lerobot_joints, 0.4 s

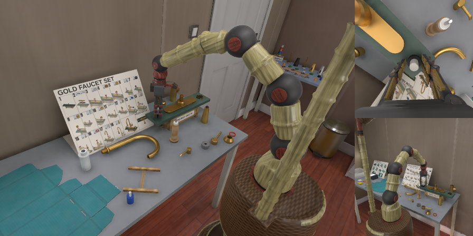R joints -10 24 24 76 0 56 -38, 675 118 133, 0 0 -100, -75 66 0, 49. Torso joints 115. Base. Camera -116 773 818, 57 -59 -57, -67 -74 9
{"j1.pos": -10.3, "j2.pos": 23.7, "j3.pos": 24.4, "j4.pos": 75.7, "j5.pos": -0.1, "j6.pos": 56.1, "j7.pos": -38.2, "grip.pos": 37, "t1.pos": 115.5, "forward.pos": 0.0, "left.pos": 0.0, "turn_left.pos": 0.0}

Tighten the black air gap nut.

{"j1.pos": -10.5, "j2.pos": 23.7, "j3.pos": 24.4, "j4.pos": 75.6, "j5.pos": -0.3, "j6.pos": 56.1, "j7.pos": -84.9, "grip.pos": 26, "t1.pos": 115.5, "forward.pos": 0.0, "left.pos": -0.2, "turn_left.pos": 0.0}
